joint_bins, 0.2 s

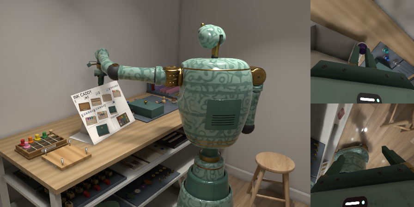R joints 1 -1 -4 101 38 -117 43, 351 -216 691, 0 0 -100, 0 -100 0, 110. L joints 100 81 -82 69 124 -121 -85, 417 653 1070, 4 8 -100, 92 -39 0, 17. Torso joints 335. Base. Camera -1433 497 1573, 94 -11 -32, -11 -99 2

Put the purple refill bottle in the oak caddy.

128 128 128 128 128 128 128 255 127 131 129 128 127 129 126 1 128 128 128 128
